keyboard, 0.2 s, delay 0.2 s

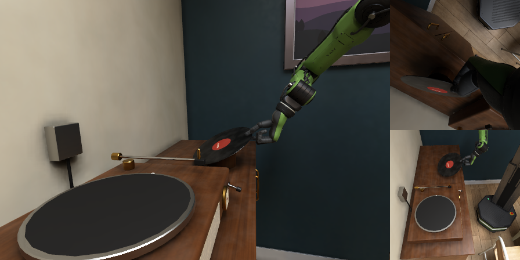R 190 152 748, -94 23 24, 22 97 -6, 0, tips 14 40 124, 17 50 125, 6 44 69, -10 40 61. Camera 1172, -1 16 99, 100 5 0

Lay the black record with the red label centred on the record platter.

> a23 r27 s26 k2 q3 j4 thumb 0 1 0 middle 0 0 -1 ring 0 0 -1
